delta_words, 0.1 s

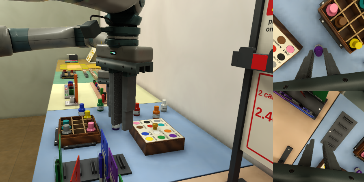R -27 185 440, 0 100 0, -69 0 72, 26. L -70 290 763, -1 100 0, -98 -1 21, 29. Base. Camera 353, 1 25 97, 100 -3 0

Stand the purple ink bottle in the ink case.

R right 0 L down 7 tipaway 0
